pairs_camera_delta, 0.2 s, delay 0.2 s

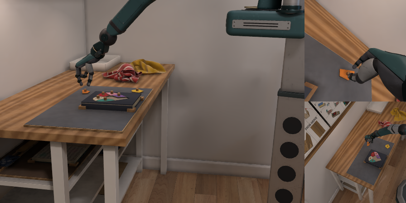R -302 -83 1627, -1 96 27, -95 -9 30, 9, tips 15 30 124, 15 64 126, 6 43 74. Camera 1207, 1 -96 -26

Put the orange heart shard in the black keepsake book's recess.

position x=+0 y=+16 z=+4 rotation rx=+0.1 ry=+0.0 rz=+0.0 grip=-1 thumb thumb_x=+0 thumb_y=+2 thumb_z=+0 index index_x=+0 index_y=-3 index_z=+0 middle middle_x=+0 middle_y=+0 middle_z=+0
